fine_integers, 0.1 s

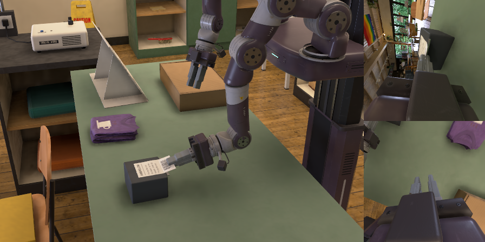R 370 -105 204, 35 24 -91, 56 -83 -1, 22. L 515 190 84, 97 5 -25, -25 -1 -97, 0. Base. Camera 731 1293 815, -20 -86 -47, -97 23 -1
36953,-10450,20434,-28172,-8548,-6220,2179,51515,19020,8352,-14160,13493,-10452,30,0,0,0

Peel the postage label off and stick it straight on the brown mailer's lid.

36974,-10445,20428,-28174,-8547,-6213,2179,51515,19060,8232,-14267,13626,-10332,0,4,23,1
